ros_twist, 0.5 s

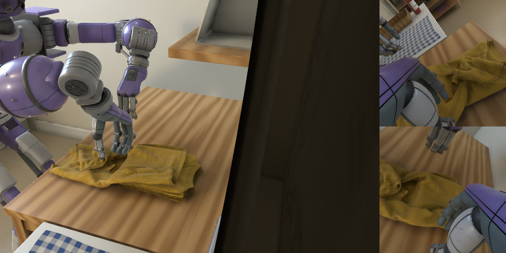R 640 -204 173, -3 -19 -98, 13 97 -19, 30, tips 15 24 124, 21 69 126, 4 69 125, -12 70 122. L 548 33 152, -2 13 -99, -13 98 13, 31, tips 15 -24 124, 21 -69 125, 4 -70 125, -12 -70 122. Base. Camera 1044 -708 592, -32 81 -49, 92 38 3

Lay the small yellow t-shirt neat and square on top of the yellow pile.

right_twist: {linear: {x: 0.000, y: 0.000, z: 0.000}, angular: {x: 0.00, y: 0.00, z: 0.00}}
right_gripper: {position: 0.030}
right_thumb: {thumb_x: 0.000, thumb_y: 0.000, thumb_z: 0.000}
right_index: {index_x: 0.000, index_y: 0.000, index_z: 0.000}
right_middle: {middle_x: 0.000, middle_y: 0.000, middle_z: 0.000}
right_ring: {ring_x: 0.000, ring_y: 0.000, ring_z: 0.000}
left_twist: {linear: {x: 0.052, y: 0.089, z: 0.013}, angular: {x: 0.09, y: 0.01, z: 0.45}}
left_gripper: {position: 0.031}
left_thumb: {thumb_x: 0.000, thumb_y: 0.000, thumb_z: 0.000}
left_index: {index_x: 0.000, index_y: 0.000, index_z: 0.000}
left_middle: {middle_x: 0.000, middle_y: 0.000, middle_z: 0.000}
left_ring: {ring_x: 0.000, ring_y: 0.000, ring_z: 0.000}
cmd_vel: {linear: {x: 0.000, y: 0.000}, angular: {z: 0.000}}
